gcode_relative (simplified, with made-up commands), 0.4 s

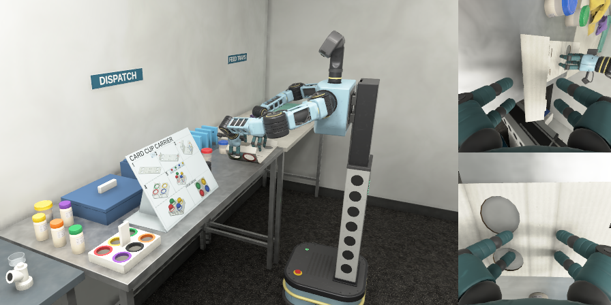R 462 -118 858, 0 -3 -100, 0 100 -3, 59, tips 19 -38 120, 19 38 120, -19 38 120, -19 -38 120. L 463 184 953, 0 -71 -71, -1 -71 71, 60, tips 19 38 120, 19 -38 120, -19 -38 121, -19 38 120. Base. Camera -180 1818 1530, 37 -87 -32, -92 -40 0

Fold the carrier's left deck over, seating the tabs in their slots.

T1 G91 G1 X0.0 Y0.0 Z0.0 A0.0 B0.0 C0.0 S65.9
T2 G91 G1 X0.6 Y1.3 Z-3.1 A-0.5 B0.0 C0.0 S49.2
T2 M100 (thumb) 0.0 -7.0 -6.0
T2 M100 (index) 0.0 9.1 -6.9
T2 M100 (middle) 0.0 8.7 -7.0
T2 M100 (ring) 0.0 -8.4 -6.5
